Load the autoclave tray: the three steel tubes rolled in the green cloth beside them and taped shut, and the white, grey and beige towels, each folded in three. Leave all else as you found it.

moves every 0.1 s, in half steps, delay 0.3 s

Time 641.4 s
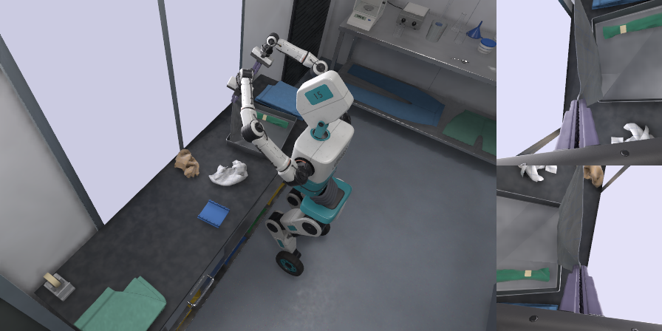C551 R516821675460591493418467547002e608783651 L492820621479591536589533469003e515781526

R513516494502500498500e523496510 L513516494498500500500
R515514494 L514514492
R518514491 L517516493
R520516491 L520514491498500502500
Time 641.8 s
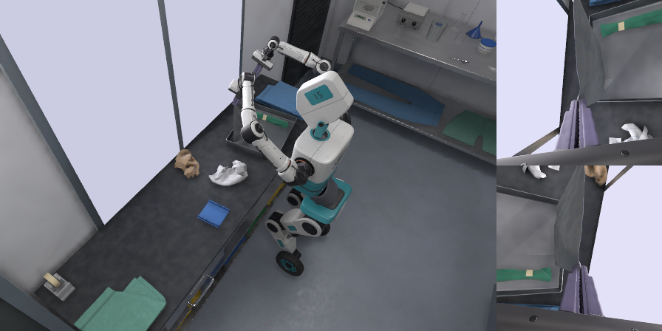C551 R518825674460591494418467546002e613784654 L494824621478591535589533469003e514780524

R522516490 L522514490
R524518488502500498500 L522518488
R524522488 L525524486
R527528486 L527528486498500500500
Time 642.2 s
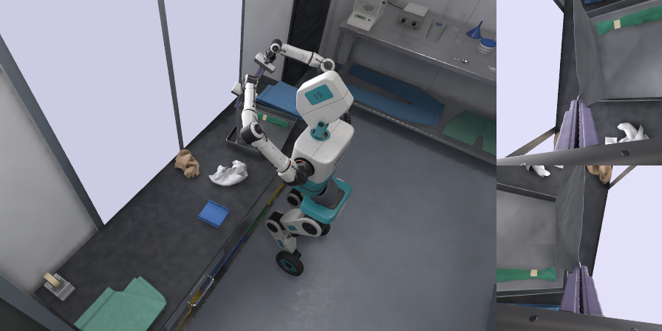C551 R522829672460591494418467546002e619784656 L498828619478591534589533468003e514780522

R531534485 L531534487
R533536487e541518519 L533538485498500500500
R531536485502500498500e537520519 L531536483498500500500
R531536485 L529534485
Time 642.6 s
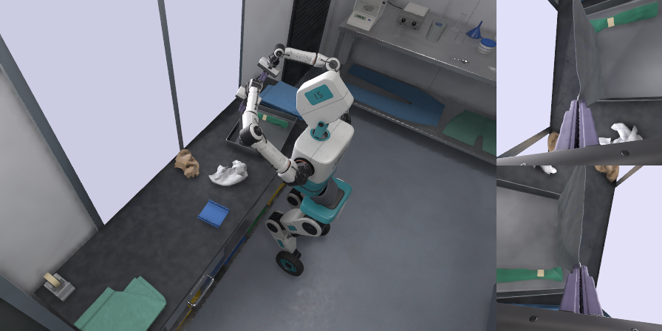C551 R527833670461592496417467546002e627783658 L503832616477592533589533468003e513780520

R529532487 L527534486498500500500e503494494
R528530489 L527532486
R528530489500498498500e527516511 L529530487498502502500
R526528488e526524515 L527530486
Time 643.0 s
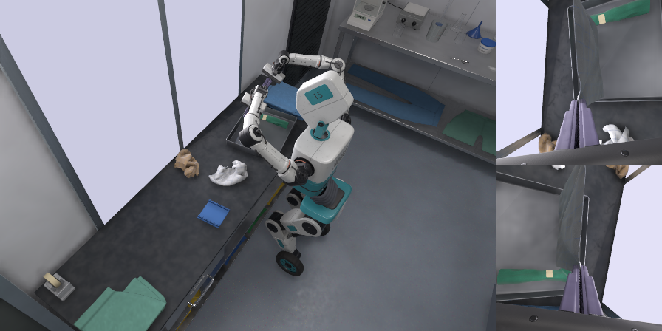C551 R535842667461592497417466545002e635787662 L511841613477592532589533468003e512780517

R524528488e524522512 L524526490498500500500
R522526490502500500500 L520524489
R518520491 L518520491
R513514494500500498500 L514514492
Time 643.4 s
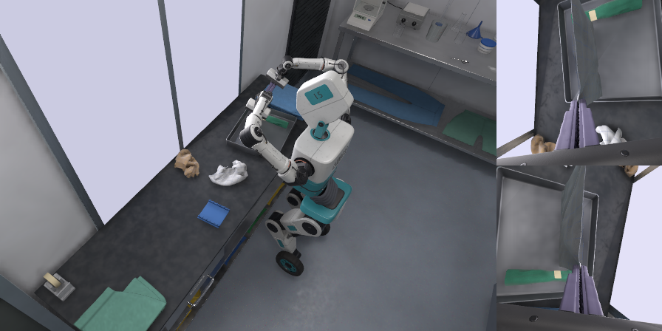C551 R541849664462592497417467545002e641790665 L517848610477592531588534467003e513779517

L507508497
hold
hold
R500500498
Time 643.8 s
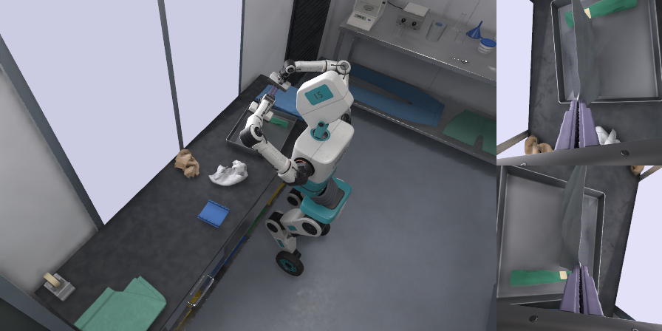C551 R544852663462592498417467545002e645792666 L520852608477592531588533467003e513779517

hold
hold
hold
hold
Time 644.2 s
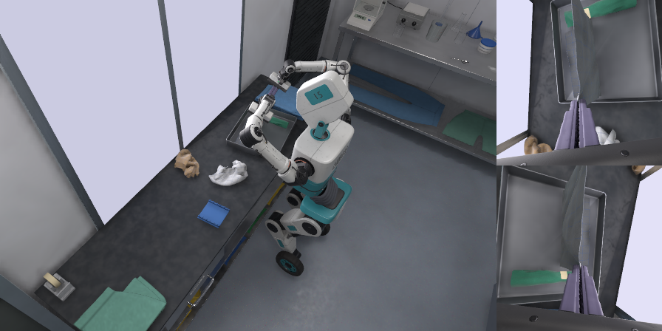C551 R544853663462593497417467545002e645792666 L520852609477592531588533467003e513779517

hold
L500500500500500502500
hold
R498502502
R493506505502500500500 L493506503
